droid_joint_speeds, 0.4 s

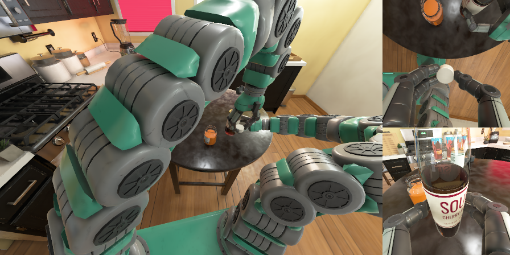R joints 41 8 29 29 14 21 -31, 501 -350 102, 54 77 -33, 82 -57 1, 45, tips 0 -31 144, 12 31 146, -12 33 146. L joints -55 9 -2 12 4 35 147, 338 -274 248, 0 0 -100, -3 -100 0, 21, tips 0 19 144, 12 -19 146, -12 -19 146. Camera 30 -17 590, 70 -14 -70, -20 -98 0

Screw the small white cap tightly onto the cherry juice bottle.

[0.38, -0.05, -0.06, 0.14, -0.15, 0.00, -0.15, 0.76, 0.000, 0.000, 0.000, 0.000, 0.000, 0.000, 0.000, 0.000, 0.000, 0.00, 0.00, 0.00, 0.00, 0.00, 0.00, 0.00, 0.95, 0.000, 0.000, 0.000, 0.000, 0.000, 0.000, 0.000, 0.000, 0.000]
